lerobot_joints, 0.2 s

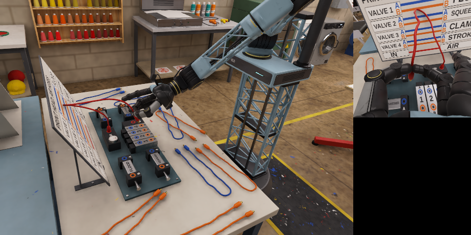R joints -55 57 -47 118 5 -37 142, 854 147 219, 89 -5 -45, -14 -98 -16, 0, tips 0 -12 159, 30 104 171, 0 9 161, -30 104 172. Torso joints 639. Base. Camera 1157 930 746, -46 -71 -54, -87 49 8
{"j1.pos": -54.8, "j2.pos": 56.8, "j3.pos": -47.4, "j4.pos": 118.3, "j5.pos": 4.9, "j6.pos": -37.3, "j7.pos": 142.2, "grip.pos": 0, "thumb_x.pos": 0.0, "thumb_y.pos": -12.3, "thumb_z.pos": 158.6, "index_x.pos": 30.3, "index_y.pos": 104.3, "index_z.pos": 171.1, "middle_x.pos": 0.0, "middle_y.pos": 8.6, "middle_z.pos": 160.6, "ring_x.pos": -30.3, "ring_y.pos": 103.6, "ring_z.pos": 172.1, "t1.pos": 638.7, "forward.pos": 0.0, "left.pos": 0.0, "turn_left.pos": 0.0}

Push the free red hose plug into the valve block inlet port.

{"j1.pos": -58.8, "j2.pos": 63.1, "j3.pos": -52.2, "j4.pos": 121.5, "j5.pos": 17.7, "j6.pos": -39.2, "j7.pos": 141.5, "grip.pos": 0, "thumb_x.pos": 0.0, "thumb_y.pos": -8.3, "thumb_z.pos": 156.6, "index_x.pos": 30.3, "index_y.pos": 109.3, "index_z.pos": 169.1, "middle_x.pos": 0.0, "middle_y.pos": 2.6, "middle_z.pos": 157.6, "ring_x.pos": -30.3, "ring_y.pos": 108.6, "ring_z.pos": 169.1, "t1.pos": 639.9, "forward.pos": 0.0, "left.pos": 0.0, "turn_left.pos": 0.0}
